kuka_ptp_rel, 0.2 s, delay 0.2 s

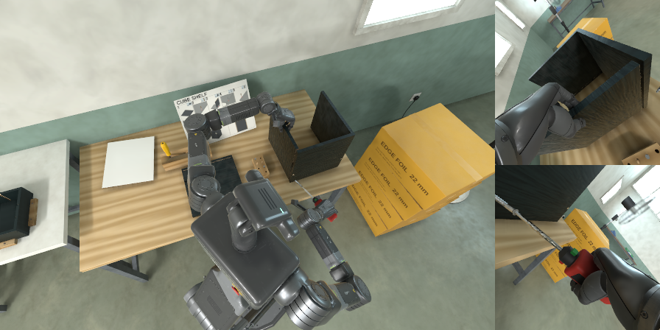R joints 36 23 -75 104 -12 -84 75, 450 -60 824, 26 -13 -96, 96 -2 27, 0, tips 17 38 120, 20 49 120, 5 43 119, -12 46 119, -28 62 109. L joints 71 60 -66 88 82 -60 -3, 550 320 1025, 0 0 -100, -88 48 0, 8, tips 14 -30 124, 21 -54 125, 6 -54 125, -13 -52 121, -29 -51 109. Torso joints 359. Base. Camera -120 -148 2033, 34 38 -86, 73 -68 -2

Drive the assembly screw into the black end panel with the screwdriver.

R: PTP_REL {A1 -1.79, A2 -1.98, A3 2.42, A4 -0.21, A5 2.91, A6 -3.70, A7 2.37}
L: GRIP(0.0)
